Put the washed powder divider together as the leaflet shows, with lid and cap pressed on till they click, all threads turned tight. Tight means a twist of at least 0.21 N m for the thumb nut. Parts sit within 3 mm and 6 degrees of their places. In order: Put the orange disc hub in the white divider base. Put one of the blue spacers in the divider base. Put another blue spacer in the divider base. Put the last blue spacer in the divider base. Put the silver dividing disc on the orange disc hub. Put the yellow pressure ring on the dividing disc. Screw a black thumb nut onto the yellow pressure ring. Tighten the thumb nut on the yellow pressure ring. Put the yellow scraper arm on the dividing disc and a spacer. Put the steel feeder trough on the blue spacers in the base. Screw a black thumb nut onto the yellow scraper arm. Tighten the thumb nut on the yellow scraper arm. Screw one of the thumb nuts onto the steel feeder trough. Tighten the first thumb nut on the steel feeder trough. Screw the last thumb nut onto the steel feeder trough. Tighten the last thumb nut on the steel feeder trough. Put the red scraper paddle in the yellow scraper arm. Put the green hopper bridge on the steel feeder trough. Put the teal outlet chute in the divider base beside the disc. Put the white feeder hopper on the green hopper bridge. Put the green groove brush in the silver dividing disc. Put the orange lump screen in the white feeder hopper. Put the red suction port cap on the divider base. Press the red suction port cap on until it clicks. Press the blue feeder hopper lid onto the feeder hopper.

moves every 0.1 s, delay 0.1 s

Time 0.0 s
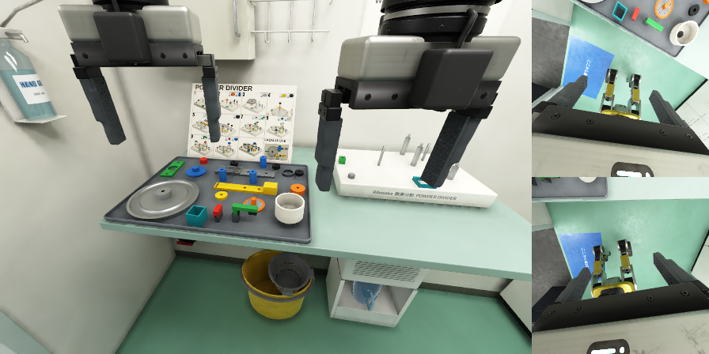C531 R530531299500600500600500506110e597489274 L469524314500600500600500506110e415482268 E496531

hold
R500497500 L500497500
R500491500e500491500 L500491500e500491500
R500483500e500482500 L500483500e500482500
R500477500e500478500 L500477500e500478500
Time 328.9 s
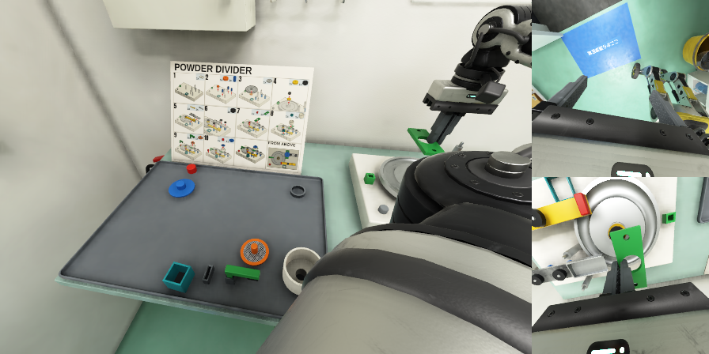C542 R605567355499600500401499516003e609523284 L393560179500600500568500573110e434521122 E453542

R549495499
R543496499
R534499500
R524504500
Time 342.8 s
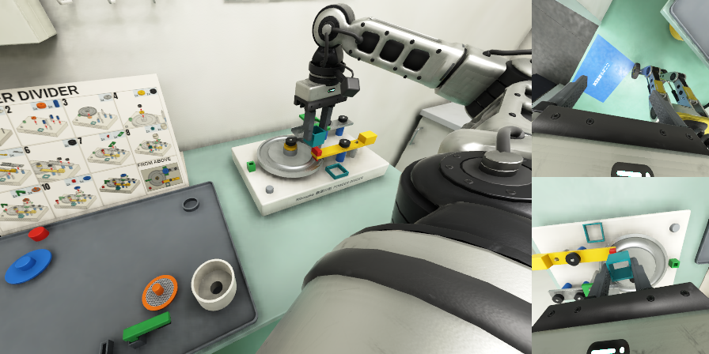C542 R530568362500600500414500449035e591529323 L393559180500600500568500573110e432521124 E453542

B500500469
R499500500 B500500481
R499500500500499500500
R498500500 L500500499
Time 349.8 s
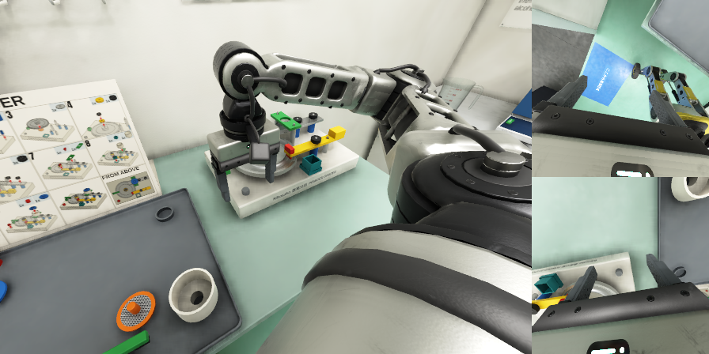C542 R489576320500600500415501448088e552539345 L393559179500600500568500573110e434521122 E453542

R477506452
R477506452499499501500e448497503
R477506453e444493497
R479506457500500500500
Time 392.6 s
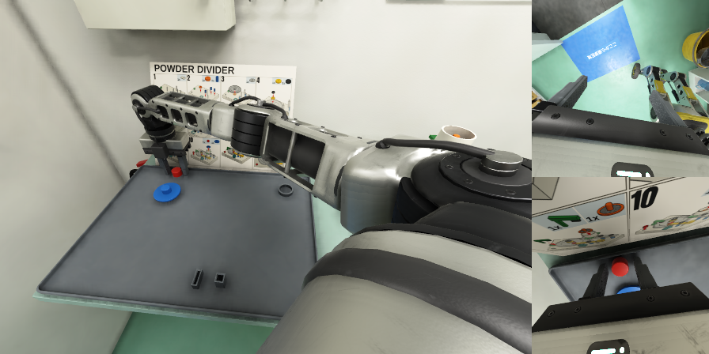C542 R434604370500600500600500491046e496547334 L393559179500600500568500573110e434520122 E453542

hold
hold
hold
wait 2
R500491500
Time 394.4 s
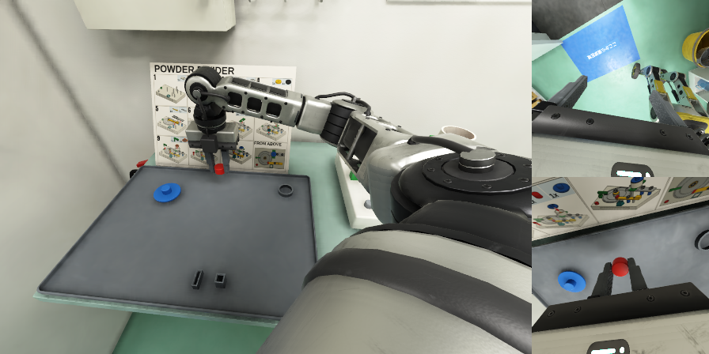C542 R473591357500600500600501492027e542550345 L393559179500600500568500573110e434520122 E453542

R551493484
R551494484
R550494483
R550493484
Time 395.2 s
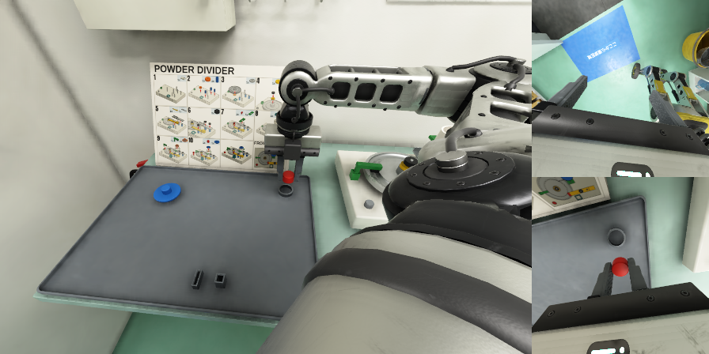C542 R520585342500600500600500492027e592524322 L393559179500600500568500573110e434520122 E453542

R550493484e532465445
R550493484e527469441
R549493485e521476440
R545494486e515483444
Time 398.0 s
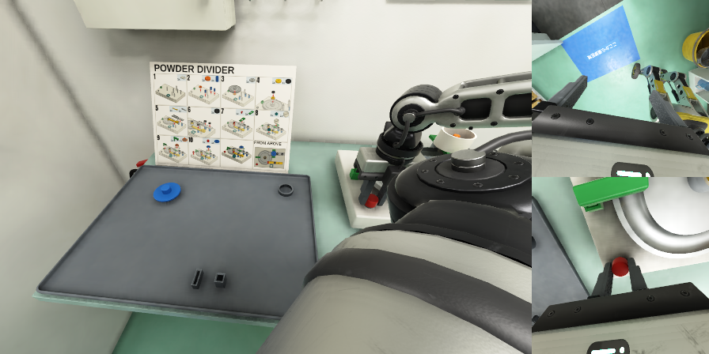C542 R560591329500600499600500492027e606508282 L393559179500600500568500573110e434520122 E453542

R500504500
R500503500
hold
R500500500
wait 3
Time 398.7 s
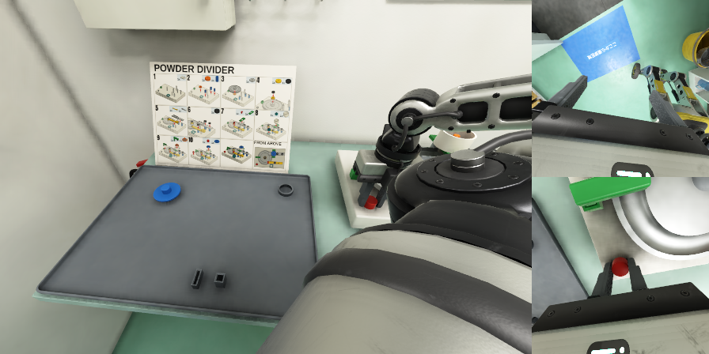C542 R559592329500600499600500492027e606508282 L393559179500600500568500573110e434520122 E453542

hold
hold
R500500500500500500510
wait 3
R500497500
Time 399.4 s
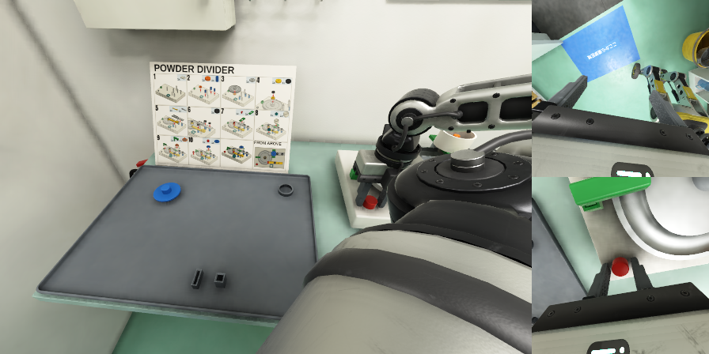C542 R559592329500600499600500492037e606508282 L393559179500600500568500573110e434520122 E453542

R500491500
R500487500
R500488500
R501492500501500500500
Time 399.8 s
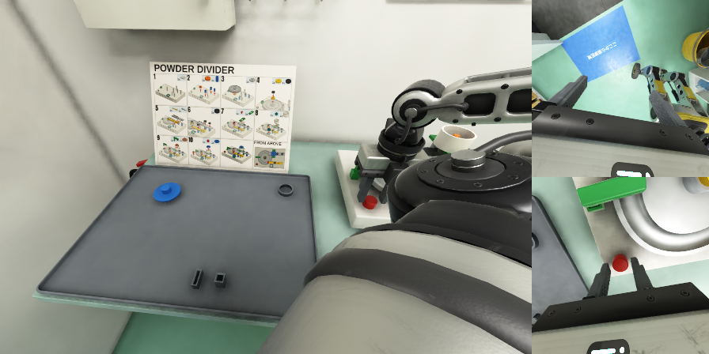C542 R560587329500600499600500491037e606507280 L393559179500600500568500573110e434520122 E453542

hold
hold
R499500500500500500463
hold
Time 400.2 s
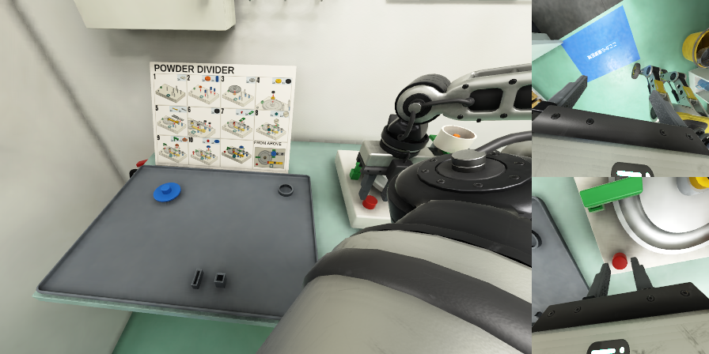C542 R560586329500600500600500491026e606507279 L393559179500600500568500573110e434520122 E453542

hold
hold
R500501500
R500503500
R500505500
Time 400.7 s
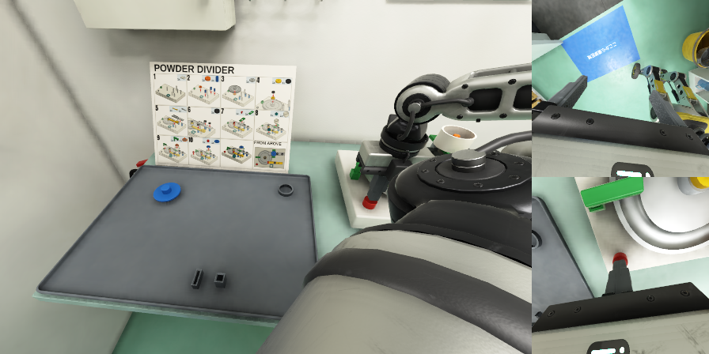C542 R560587329500600500600500491000e606507280 L393559179500600500568500573110e434520122 E453542

R500506500
R500505500
R500505500
R500507500
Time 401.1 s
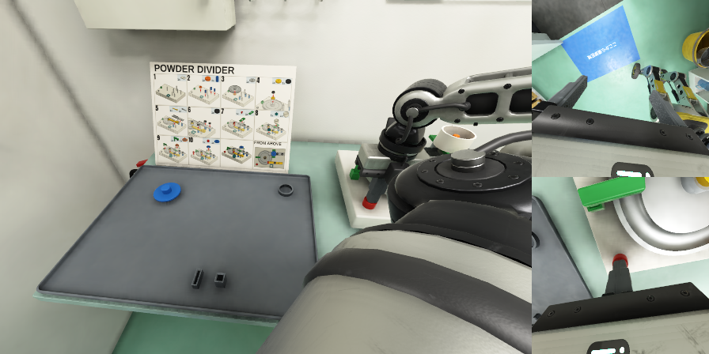C542 R560588329500600501600500491000e606507280 L393559180500600500568500573110e434520123 E453542

R500509500
R500511500
hold
hold
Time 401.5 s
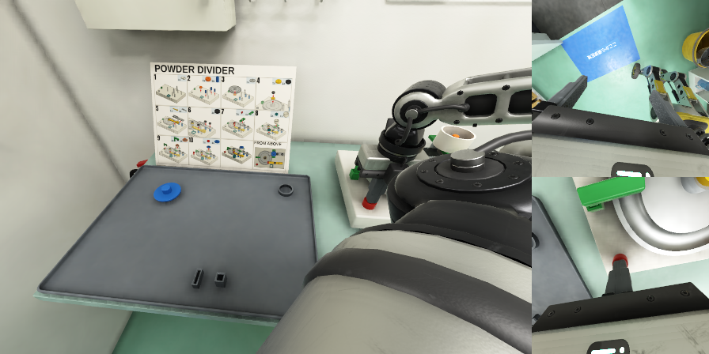C542 R560588330500600501600500491000e606507281 L393559180500600500568500573110e434520123 E453542

hold
R500501501
R499491501499500501540
R495482501500500500540
R488480501500501500539
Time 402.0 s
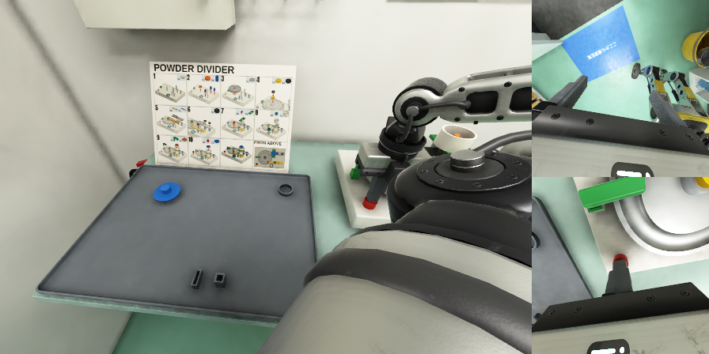C542 R559586329500600500600500491019e606506279 L393559179500600500568500573110e434520122 E453542

R476486504500502500500
R464493507500504500500
R454498508499506500500e492514552
R448501508499507500500e486520561
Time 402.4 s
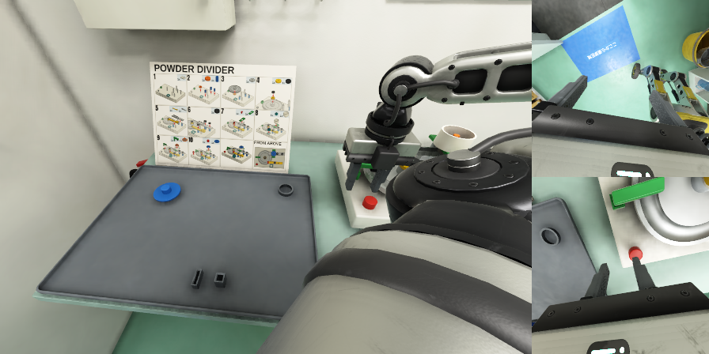C542 R547580331500600500599500487042e603509295 L393559179500600500568500573110e434520122 E453542

R445502509500508500500e479525564
R445503509500509501500e471534562
R445503509500509501500
R445504508500508500500
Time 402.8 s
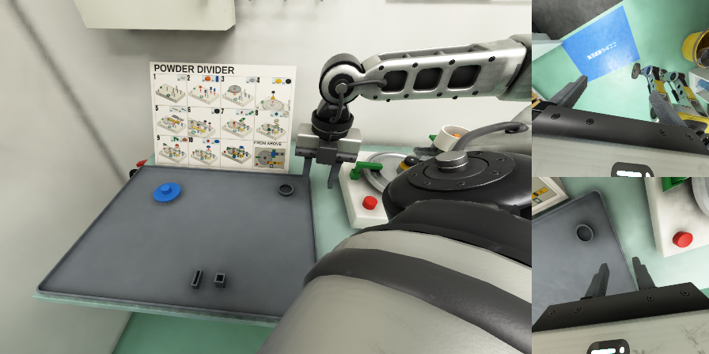C542 R523581335500600499597500475042e591524322 L393559179500600500568500573110e434520122 E453542

R444504508500508500500
R444503508500509501500
R444503509500509501500
R444503509500508500500e440526522
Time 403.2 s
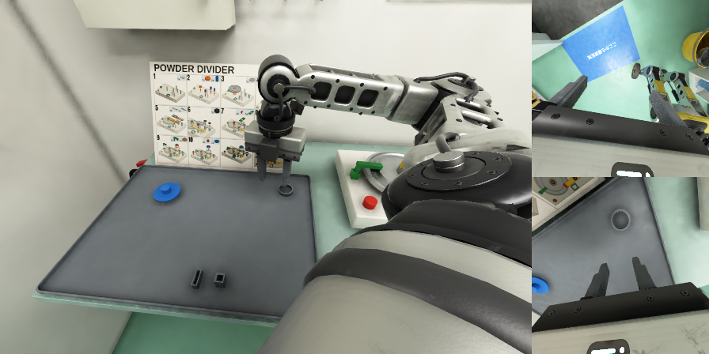C542 R499582339500600499593500462042e566545339 L393559179500600500568500573110e434520122 E453542

R444504508500508500500e443513516
R444503508500508500500e446501512
R445503508500508500500e449493509
R445503509501508501500e450492505
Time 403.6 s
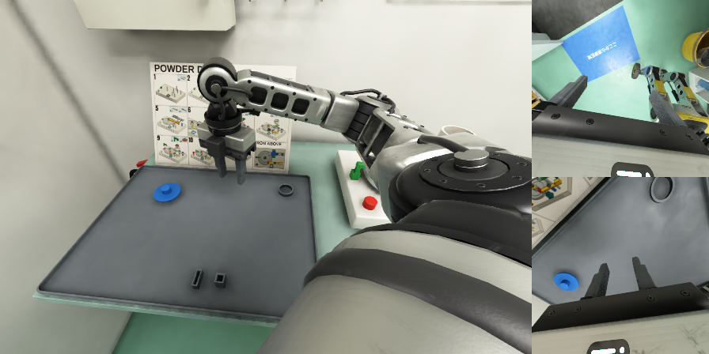C542 R475584343500600498587499451042e541547345 L393559179500600500568500573110e434521122 E453542

R445503509501508501500e449495500
R445503509500508501500e448498495
R447504508500507501500
R451504508501506501500
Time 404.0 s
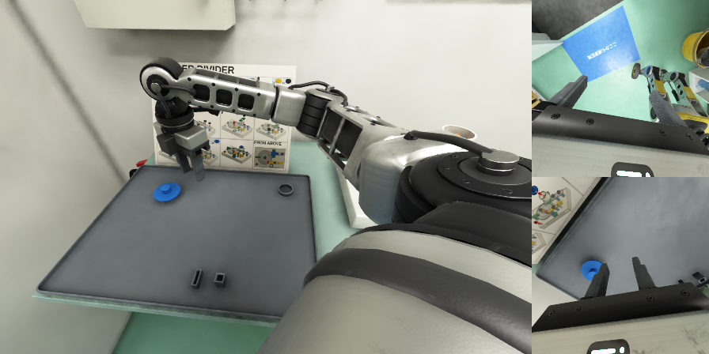C542 R451585347500600498580499440042e518545344 L393559179500600500568500573110e434520122 E453542

R461506507501504501500
R471509505500502501500
R482514503
R491517502
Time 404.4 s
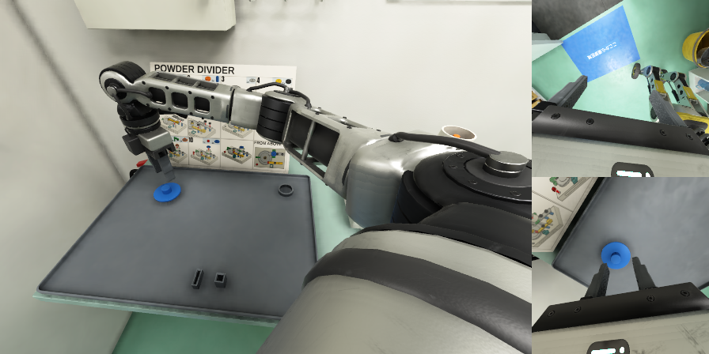C542 R435588350500600499577499436042e505545339 L393559179500600500568500573110e434520122 E453542

R497515501
R500510500
R500505500
R500502500
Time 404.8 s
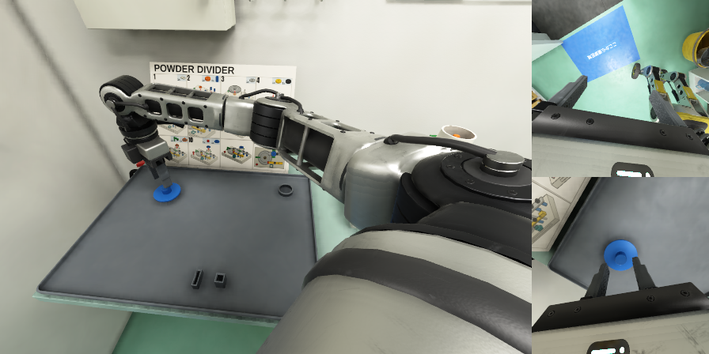C542 R434594350500600499577500436042e505547338 L393559179500600500568500573110e434520122 E453542

hold
hold
hold
R500506500501500500500
R500511499
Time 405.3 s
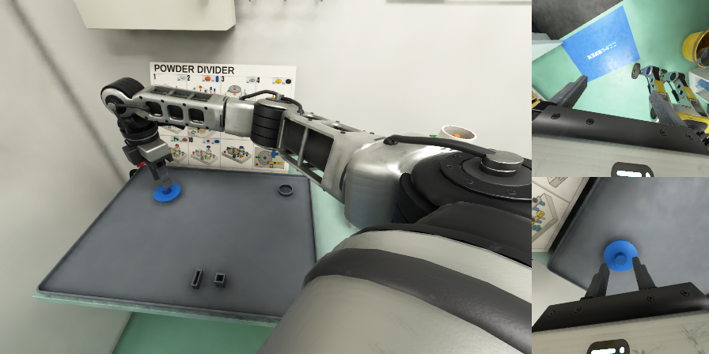C542 R434594350499600499577500436042e505547338 L393559179500600500568500573110e434520122 E453542

R500513499501501499500
R500512500
R500510500500500500500
R500507500
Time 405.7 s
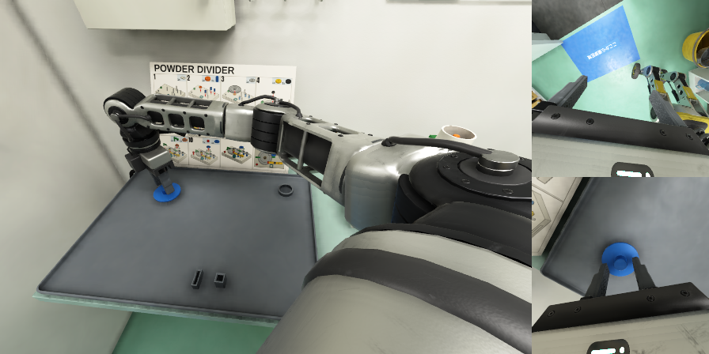C542 R434600349500600500576500435042e505549338 L393559179500600500568500573110e434520122 E453542

R500505500
R500503500
R500502500
R500501500500500500460
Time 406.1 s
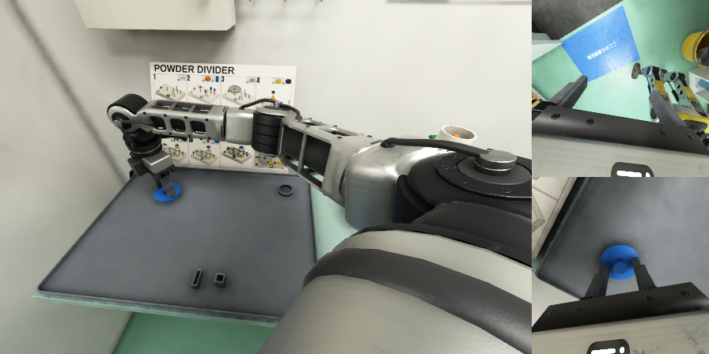C542 R434601349500600500576500436042e505550338 L393559179500600500568500573110e434520122 E453542

R500500500500500500460
R500500500500500500473
hold
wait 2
R501491500
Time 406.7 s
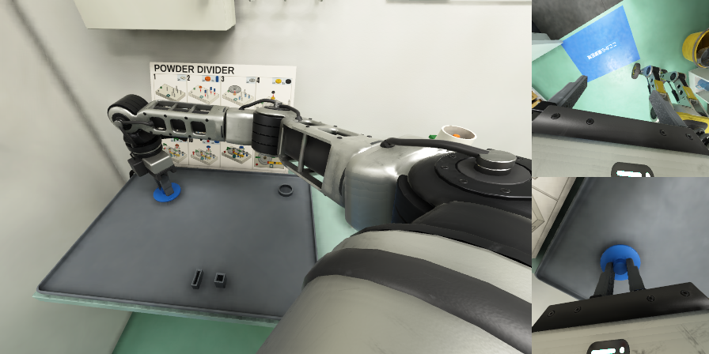C542 R434602350500600500576500436022e505550338 L393559179500600500568500573110e434520122 E453542

R503482500
R510478501
R519480502
R532484503
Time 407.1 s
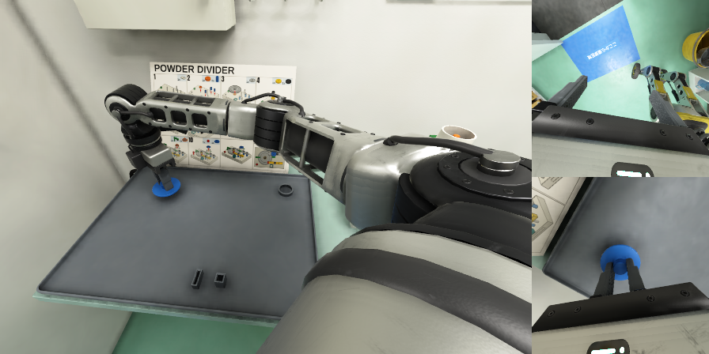C542 R437594350500600501576500436022e509547340 L393559179500600500568500573110e434520122 E453542

R543487503
R550488504
R552487504499501500500
R553487504
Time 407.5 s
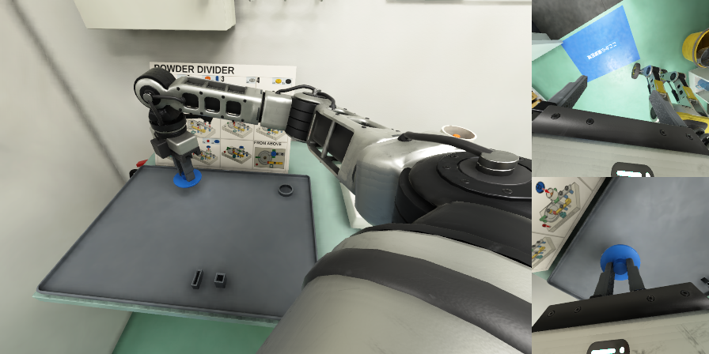C542 R456588351499600501576501435022e530546345 L393559179500600500568500573110e434520122 E453542

R554487504499501499500
R554487504
R553487504
R553487504500501500500
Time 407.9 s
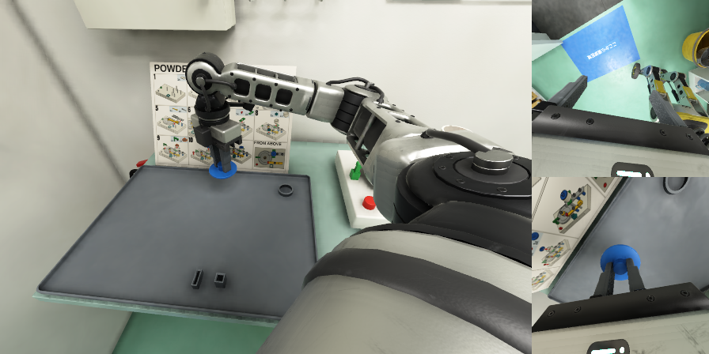C542 R479582353500600500575500434022e552542344 L393559179500600500568500573110e434520122 E453542

R553487504
R553486504500501499500
R553487504
R553487504499501500500
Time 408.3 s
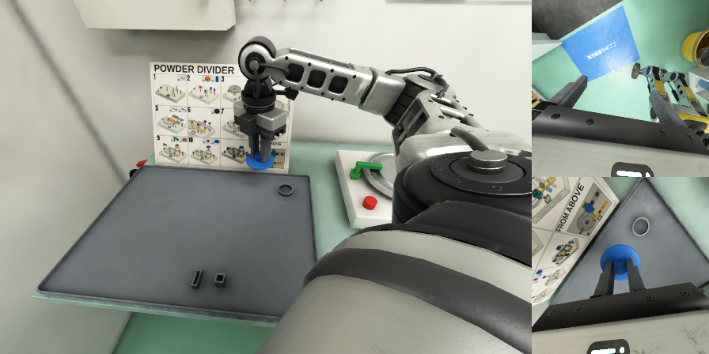C542 R503577355500600501575500433022e574535336 L393559179500600500568500573110e434520122 E453542

R553487504
R553486504500501500500
R553487504
R553487504500501499500
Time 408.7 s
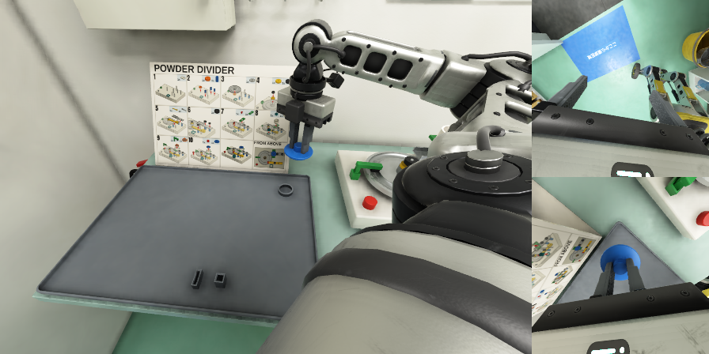C542 R526571356499600500574501432022e592527322 L393559179500600500568500573110e434520122 E453542

R553487504e525489466
R552487504
R553487504500501500500
R553486504
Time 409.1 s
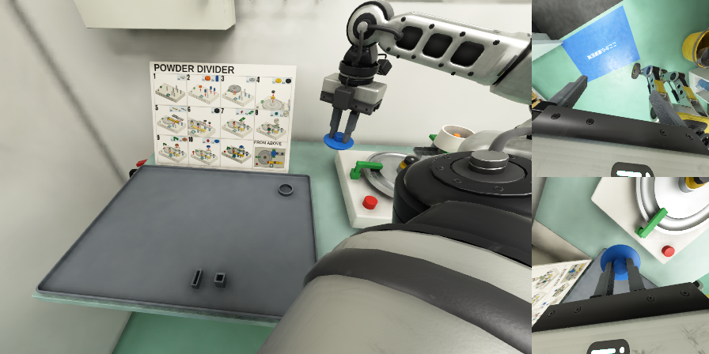C542 R549565358500600500573500432022e602522307 L393559179500600500568500573110e434520122 E453542

R553486505
R553487505500501499500e508488476
R553487504e505485479
R552487504e502482482
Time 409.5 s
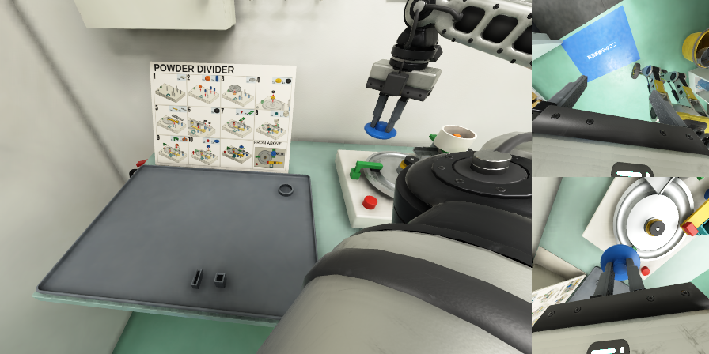C542 R573559360500600500572500431022e605517296 L393559179500600500568500573110e434520122 E453542

R552487504e501486486
R553488504500501500500
R553490504e499491495
R550493504500501499500e497488498
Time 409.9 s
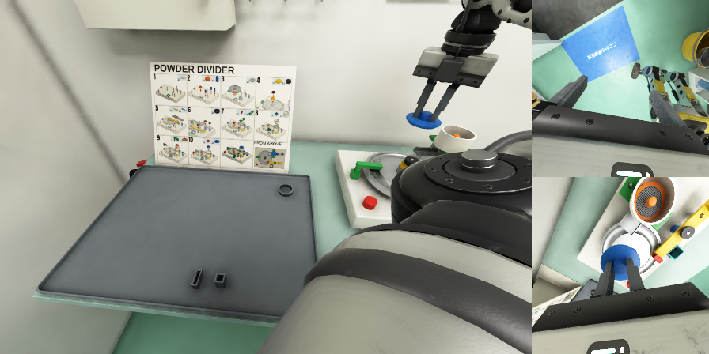C542 R596554361499600500571500430022e606512291 L393559179500600500568500573110e434520122 E453542

R545496504e497493502
R536500503
R526505502
R515511502
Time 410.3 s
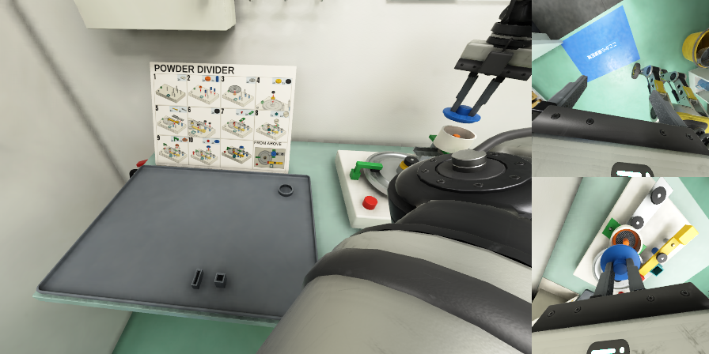C542 R614553362500600500571500429022e605511293 L393559179500600500568500573110e434520122 E453542

R507516501
R502514500
R501509500
R500505500
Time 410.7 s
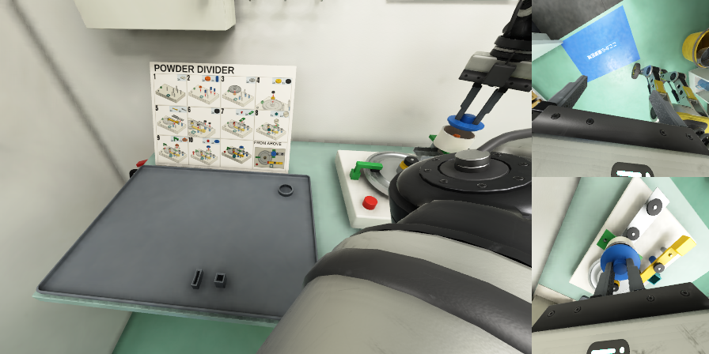C542 R617558363500600500571500430022e605513292 L393559179500600500568500573110e434520122 E453542

hold
hold
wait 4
R500501500
R500503499
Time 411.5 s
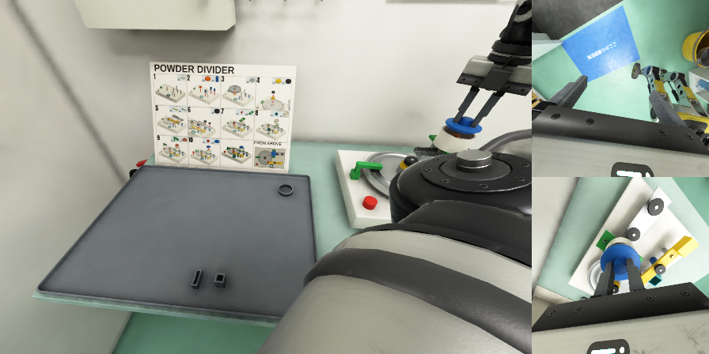C542 R617559363500600500571500430022e605513292 L393559179500600500568500573110e434520122 E453542

R499504499
R500504499
R500504499
R500504500
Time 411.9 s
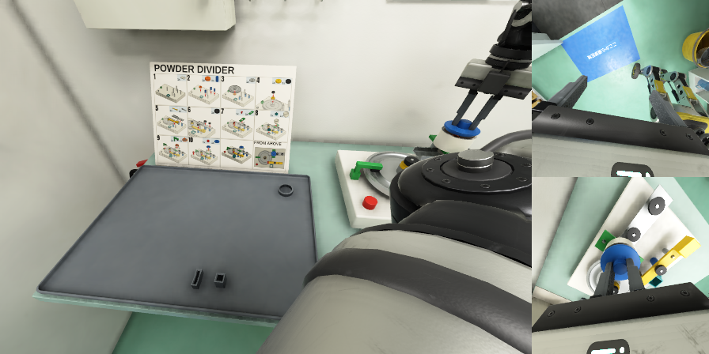C542 R617561362500600500571500429022e606514292 L393559179500600500568500573110e434520122 E453542

R500503500
R500503500
R500503500
R500503500
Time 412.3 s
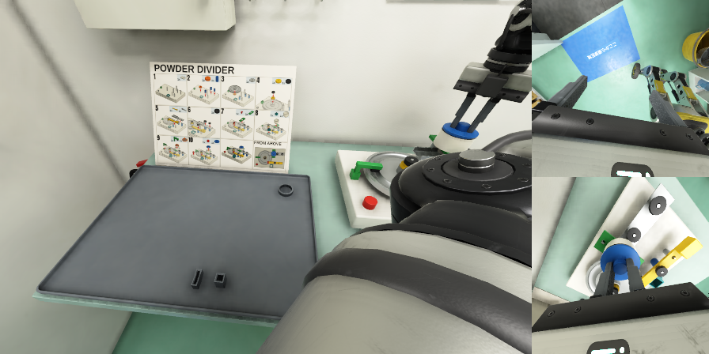C542 R617563362500600500571500429022e606514292 L393559179500600500568500573110e434520122 E453542

hold
R500501500
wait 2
R500503500
R500505500
R500507500
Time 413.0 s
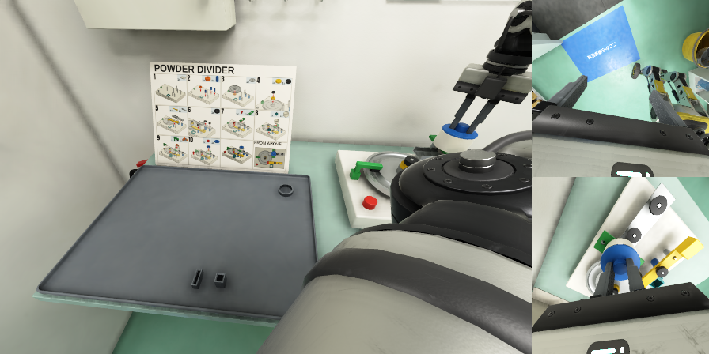C542 R617563363500600500571500429022e606514292 L393559179500600500568500573110e434520122 E453542

R500509500
R500511500
R500512500
R500513500
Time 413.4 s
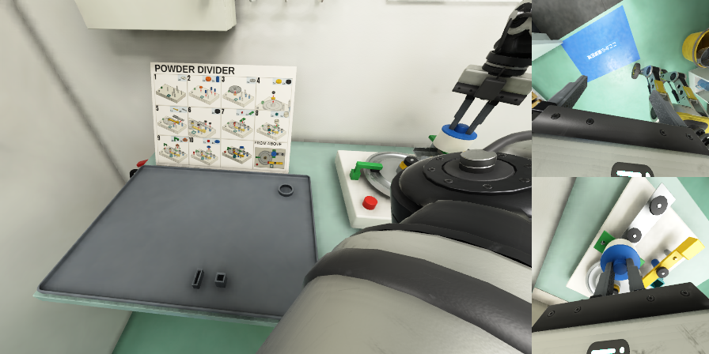C542 R618564363501600501571500429022e606514292 L393559180500600500568500573110e434520123 E453542

hold
hold
R500507500
R500503500498500501511
R500502500
